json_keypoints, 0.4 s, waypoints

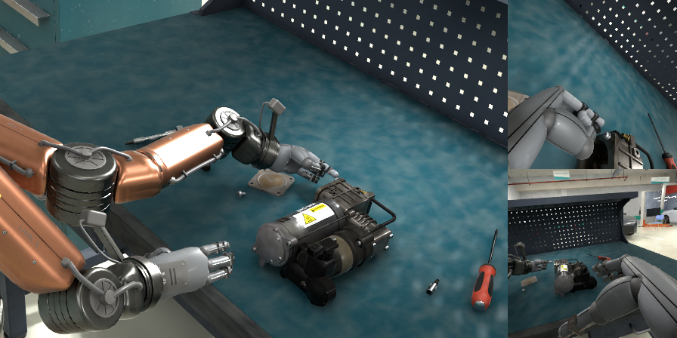R 503 -85 177, -4 86 -51, 97 15 18, 81, tips 13 -10 103, 18 89 104, 3 90 105, -11 90 102. L 710 318 70, 91 -37 -18, -25 -85 46, 0, tips 18 -37 67, 15 -40 105, 5 -37 63, -9 -34 56. Camera 592 -946 874, -1 84 -54, 99 8 9
{"right": {"points": [507.9, -187.5, 238.4, 453.7, -92.3, 168.1, 551.5, -76.7, 185.8], "thumb": [12.5, -10.3, 103.3], "index": [17.8, 89.0, 104.3], "middle": [3.3, 89.6, 105.3], "ring": [-10.6, 89.9, 102.2]}, "left": {"points": [600.1, 362.4, 91.5, 707.0, 309.4, 74.9, 712.1, 326.4, 65.6], "thumb": [17.8, -37.3, 67.3], "index": [14.6, -40.5, 104.7], "middle": [4.9, -36.9, 62.8], "ring": [-8.9, -34.0, 56.0]}}

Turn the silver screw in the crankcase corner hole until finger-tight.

{"right": {"points": [508.2, -187.2, 238.3, 454.0, -92.0, 168.1, 551.8, -76.5, 185.7]}, "left": {"points": [603.0, 355.1, 102.6, 710.1, 302.5, 86.0, 715.0, 319.4, 76.6], "thumb": [18.1, -37.5, 67.4], "index": [14.2, -39.2, 104.5], "middle": [4.9, -36.9, 62.7], "ring": [-8.8, -34.0, 55.9]}}
